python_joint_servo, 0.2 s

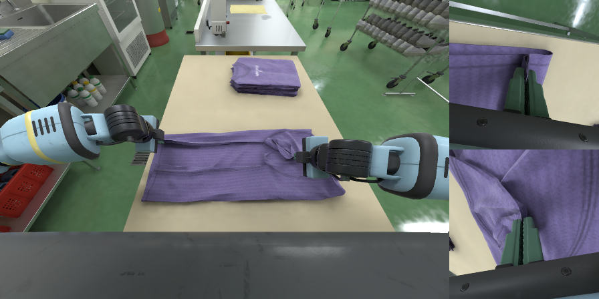R joints 105 62 -99 134 -141 73 171, 468 -250 850, 55 0 -84, -84 -1 -55, 2. L joints 103 52 -91 113 -128 70 158, 546 241 836, 45 0 -89, 89 0 45, 3. Torso joints 397. Base. Head 0 55. Camera 190 0 1290, 57 0 -82, 0 -100 0
right.servo_j([1.838, 1.083, -1.721, 2.338, -2.465, 1.273, 2.991])
right.gripper.move(0.002)
left.servo_j([1.805, 0.912, -1.596, 1.981, -2.232, 1.228, 2.760])
left.gripper.move(0.003)
torso.move(0.397)
base.move(0.000, 0.000, 0.000)
head.move(0.000, 0.961)

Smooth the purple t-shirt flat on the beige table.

right.servo_j([1.832, 1.115, -1.728, 2.365, -2.465, 1.241, 2.942])
right.gripper.move(0.000)
left.servo_j([1.802, 0.915, -1.597, 1.989, -2.238, 1.229, 2.766])
left.gripper.move(0.000)
